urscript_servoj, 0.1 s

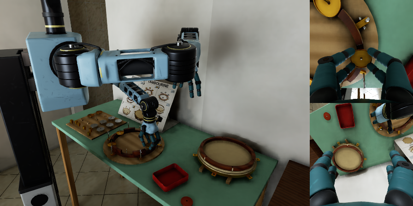R joints 92 31 -83 85 -89 98 144, 522 -127 364, 0 0 -100, 0 100 0, 112, tips 19 -66 131, 19 66 131, -19 66 131, -19 -66 131. L joints 56 10 -95 80 -122 74 6, 397 -19 57, 0 0 -100, 35 -94 1, 24, tips 19 20 131, 19 -21 130, -19 -21 131, -19 21 130. Torso joints 861. Base. Camera 8 -817 651, 43 82 -38, 89 -46 0
servoj([1.6058, 0.5417, -1.4468, 1.4832, -1.5546, 1.7153, 2.5162]) # right
rq_move(0) # right
set_thumb([0.019, -0.066, 0.131]) # right
set_index([0.019, 0.066, 0.131]) # right
set_middle([-0.019, 0.066, 0.131]) # right
set_ring([-0.019, -0.066, 0.131]) # right
servoj([0.9780, 0.1774, -1.6560, 1.3897, -2.1338, 1.2956, 0.1018]) # left
rq_move(200) # left
set_thumb([0.019, 0.020, 0.131]) # left
set_index([0.019, -0.021, 0.130]) # left
set_middle([-0.019, -0.021, 0.131]) # left
set_ring([-0.019, 0.021, 0.130]) # left
set_torso([0.861])
set_base([0.000, 0.000, 0.0000])

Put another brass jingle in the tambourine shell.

servoj([0.9656, 0.1721, -1.6633, 1.3664, -2.1416, 1.2759, 0.0932]) # left
rq_move(236) # left
set_thumb([0.018, 0.014, 0.129]) # left
set_index([0.020, -0.011, 0.128]) # left
set_middle([-0.018, -0.011, 0.128]) # left
set_ring([-0.018, 0.010, 0.127]) # left
set_base([0.000, 0.000, -0.0001])
